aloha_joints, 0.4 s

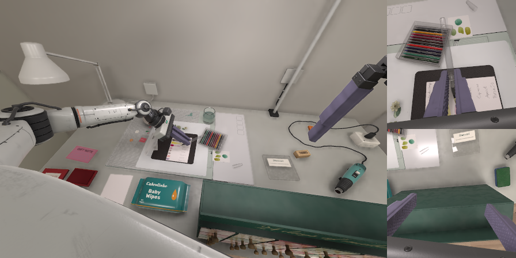R joints 123 47 -95 108 -63 101 -117, 390 -201 399, 0 0 -100, 0 -100 0, 128. L joints 55 55 -80 82 -65 45 -70, 512 200 58, 19 -65 -74, -96 -27 0, 11. Torso joints 395. Base. Head 21 49. Camera 143 28 611, 62 24 -75, 36 -93 0
[0.968, 0.961, -1.399, 1.439, -1.137, 0.784, -1.218, 0.09, 2.140, 0.816, -1.652, 1.884, -1.092, 1.767, -2.040, 1.00, 0.395, 0.000, 0.000, 0.000, 0.365, 0.850]

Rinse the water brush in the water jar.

[0.940, 1.011, -1.361, 1.410, -1.080, 0.833, -1.311, 0.07, 2.140, 0.816, -1.652, 1.884, -1.092, 1.767, -2.040, 1.00, 0.395, 0.000, 0.000, 0.000, 0.364, 0.850]
